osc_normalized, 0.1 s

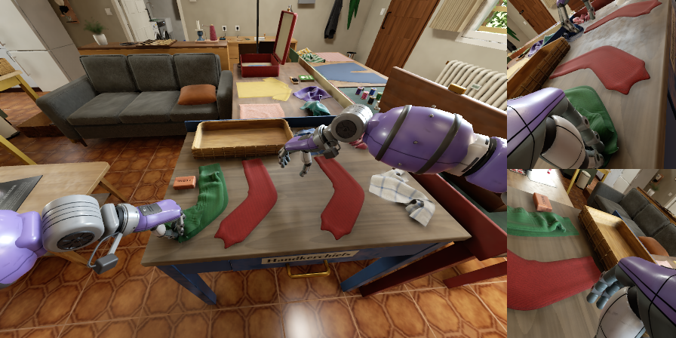R 562 -169 877, 0 0 -100, 70 71 0, 53, tips 15 13 124, 21 80 125, 4 81 125, -13 80 122. L 406 182 816, 3 -3 -100, -67 74 -4, 0, tips 15 -37 125, 23 -49 125, 4 -47 126, -12 -47 121. Base. Head -5 45. Camera 181 -7 1266, 70 -6 -71, -9 -100 0

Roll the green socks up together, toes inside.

[0.000, 0.000, 0.000, 0.000, 0.000, 0.000, -0.09, 0.000, 0.000, 0.000, 0.000, 0.000, 0.000, 0.000, 0.000, 0.000, 0.000, 0.000, 0.000, 0.006, -0.004, 0.024, 0.060, 0.046, 0.000, 1.00, 0.000, 0.000, 0.000, 0.000, 0.000, 0.000, 0.000, 0.000, 0.000, 0.000, 0.000, 0.000, 0.000, 0.000, 0.000, 0.000, 0.000]
